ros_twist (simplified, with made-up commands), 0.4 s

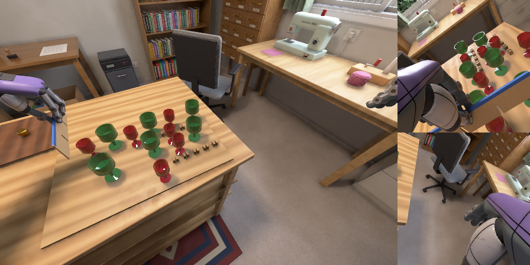R 345 -340 290, 0 0 -100, 100 0 0, 96, tips 15 -12 123, 21 106 124, 4 106 125, -13 107 122. L 466 391 193, 3 -6 -100, -54 84 -6, 0, tips 15 -40 125, 24 -54 126, 6 -54 126, -10 -37 62. Base. Head 0 48. Camera 176 0 457, 67 0 -74, 0 -100 0

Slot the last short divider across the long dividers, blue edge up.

right_twist: {linear: {x: 0.000, y: 0.000, z: 0.000}, angular: {x: 0.00, y: 0.00, z: 0.00}}
right_gripper: {position: 0.096}
right_thumb: {thumb_x: 0.000, thumb_y: 0.000, thumb_z: 0.000}
right_index: {index_x: 0.000, index_y: 0.000, index_z: 0.000}
right_middle: {middle_x: 0.000, middle_y: 0.000, middle_z: 0.000}
right_ring: {ring_x: 0.000, ring_y: 0.000, ring_z: 0.000}
left_twist: {linear: {x: 0.000, y: 0.000, z: 0.000}, angular: {x: 0.00, y: 0.00, z: 0.00}}
left_gripper: {position: 0.000}
left_thumb: {thumb_x: 0.000, thumb_y: 0.000, thumb_z: 0.000}
left_index: {index_x: 0.000, index_y: 0.000, index_z: 0.000}
left_middle: {middle_x: 0.000, middle_y: 0.000, middle_z: 0.000}
left_ring: {ring_x: 0.000, ring_y: 0.000, ring_z: 0.000}
cmd_vel: {linear: {x: -0.018, y: 0.033}, angular: {z: 0.019}}
head: {pan: 0.00, tilt: 0.00}
